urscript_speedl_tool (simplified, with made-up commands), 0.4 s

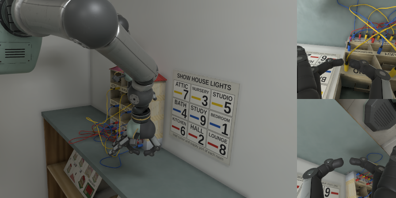R -7 411 835, 4 97 26, -99 0 17, 12, tips 0 -16 129, 23 103 129, 0 14 131, -23 103 129. L -33 290 1121, 24 97 3, -53 11 84, 11, tips 0 15 129, 23 -99 133, 0 -14 131, -23 -98 132. Base. Camera 542, 1 25 97, 100 -4 0

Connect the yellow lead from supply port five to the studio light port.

right: speedl(in_tool([0.000, 0.000, 0.000, 0.00, 0.00, 0.00]), a=5)
right: rq_move(231)
right: set_thumb([0.000, 0.000, 0.000])
right: set_index([0.000, 0.000, 0.000])
right: set_middle([0.000, 0.000, 0.000])
right: set_ring([0.000, 0.000, 0.000])
left: speedl(in_tool([0.027, 0.039, -0.101, -0.06, -0.03, -0.02]), a=5)
left: rq_move(229)
left: set_thumb([0.000, 0.000, 0.000])
left: set_index([0.000, 0.001, 0.003])
left: set_middle([0.000, 0.000, 0.000])
left: set_ring([0.000, -0.008, -0.006])
set_base([0.000, 0.000, 0.000])
